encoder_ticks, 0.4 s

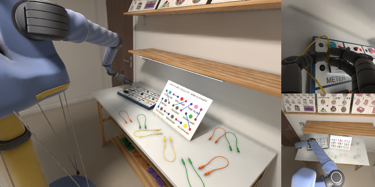R joints 80 -10 -130 54 -75 -36 -90, 977 -1 85, 61 -53 -60, -37 -85 37, 2, tips 0 -14 159, 15 10 160, -15 11 160. Torso joints 889. Base. Camera -293 -876 691, 78 46 -42, 51 -86 1
2959,1938,568,2657,1200,1634,1021,2,0,-14,159,15,10,160,-15,11,160,889,0,0,2048

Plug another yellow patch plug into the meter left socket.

2931,1928,568,2627,1200,1581,1009,0,0,-10,156,15,7,158,-15,8,158,890,0,0,2048
